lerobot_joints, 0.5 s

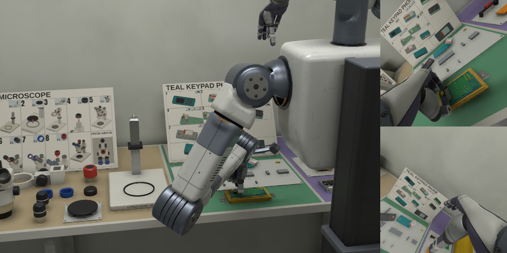R joints 115 15 -84 92 -101 93 -104, 543 29 1251, 0 0 -100, 100 0 0, 96, tips 15 -12 123, 21 106 124, 4 106 125, -13 107 122, -28 104 102. L joints -9 33 -32 133 -3 -78 44, 368 164 811, 0 0 -100, -100 2 0, 10, tips 18 -28 107, 18 -62 108, 7 -44 74, -10 -40 66, -22 -39 60. Torso joints 731. Base. Camera -1024 553 1530, 93 -16 -33, -17 -99 -1
{"right_j1.pos": 115.5, "right_j2.pos": 14.6, "right_j3.pos": -84.1, "right_j4.pos": 91.6, "right_j5.pos": -101.0, "right_j6.pos": 93.2, "right_j7.pos": -103.9, "right_grip.pos": 100, "right_thumb_x.pos": 14.9, "right_thumb_y.pos": -12.0, "right_thumb_z.pos": 123.1, "right_index_x.pos": 21.1, "right_index_y.pos": 105.6, "right_index_z.pos": 124.2, "right_middle_x.pos": 3.9, "right_middle_y.pos": 106.3, "right_middle_z.pos": 125.3, "right_ring_x.pos": -12.5, "right_ring_y.pos": 106.7, "right_ring_z.pos": 121.6, "right_little_x.pos": -28.1, "right_little_y.pos": 104.4, "right_little_z.pos": 102.2, "left_j1.pos": -9.4, "left_j2.pos": 33.0, "left_j3.pos": -31.8, "left_j4.pos": 133.1, "left_j5.pos": -3.4, "left_j6.pos": -77.9, "left_j7.pos": 44.0, "left_grip.pos": 10, "left_thumb_x.pos": 17.5, "left_thumb_y.pos": -28.1, "left_thumb_z.pos": 106.9, "left_index_x.pos": 17.9, "left_index_y.pos": -61.7, "left_index_z.pos": 108.2, "left_middle_x.pos": 6.7, "left_middle_y.pos": -43.6, "left_middle_z.pos": 73.9, "left_ring_x.pos": -9.6, "left_ring_y.pos": -40.0, "left_ring_z.pos": 65.7, "left_little_x.pos": -21.7, "left_little_y.pos": -38.8, "left_little_z.pos": 59.7, "t1.pos": 730.9, "forward.pos": 0.0, "left.pos": 0.0, "turn_left.pos": 0.0}

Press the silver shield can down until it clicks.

{"right_j1.pos": 115.5, "right_j2.pos": 14.6, "right_j3.pos": -84.1, "right_j4.pos": 91.6, "right_j5.pos": -101.0, "right_j6.pos": 93.2, "right_j7.pos": -103.9, "right_grip.pos": 100, "right_thumb_x.pos": 14.9, "right_thumb_y.pos": -12.0, "right_thumb_z.pos": 123.1, "right_index_x.pos": 21.1, "right_index_y.pos": 105.6, "right_index_z.pos": 124.3, "right_middle_x.pos": 3.9, "right_middle_y.pos": 106.3, "right_middle_z.pos": 125.3, "right_ring_x.pos": -12.6, "right_ring_y.pos": 106.7, "right_ring_z.pos": 121.6, "right_little_x.pos": -28.1, "right_little_y.pos": 104.4, "right_little_z.pos": 102.2, "left_j1.pos": -9.5, "left_j2.pos": 32.5, "left_j3.pos": -32.4, "left_j4.pos": 132.3, "left_j5.pos": -4.1, "left_j6.pos": -77.4, "left_j7.pos": 44.2, "left_grip.pos": 0, "left_thumb_x.pos": 17.5, "left_thumb_y.pos": -35.5, "left_thumb_z.pos": 106.0, "left_index_x.pos": 18.7, "left_index_y.pos": -51.9, "left_index_z.pos": 107.3, "left_middle_x.pos": 6.7, "left_middle_y.pos": -43.6, "left_middle_z.pos": 74.1, "left_ring_x.pos": -9.6, "left_ring_y.pos": -40.0, "left_ring_z.pos": 65.7, "left_little_x.pos": -21.5, "left_little_y.pos": -38.8, "left_little_z.pos": 59.8, "t1.pos": 730.9, "forward.pos": 0.0, "left.pos": -0.2, "turn_left.pos": 0.0}
